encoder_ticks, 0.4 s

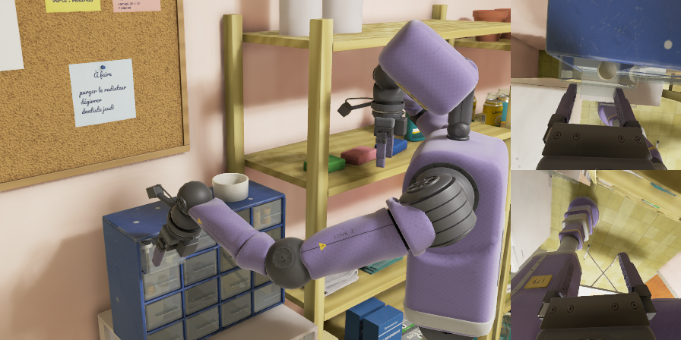R joints 105 70 -57 138 -49 115 -102, 185 -196 421, 0 0 -100, 0 -100 0, 68. L joints 61 19 -32 64 44 -79 -7, 535 131 265, 48 -24 -84, -45 -89 -1, 55. Torso joints 551. Camera -44 994 779, 39 -87 -31, -91 -41 -1
3244,2849,1405,3618,1488,3358,893,68,2738,2267,1682,2778,2548,1149,1963,55,551

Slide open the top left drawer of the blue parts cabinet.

3244,2849,1404,3618,1487,3358,893,68,2591,2403,1742,3068,2594,1073,2037,45,551
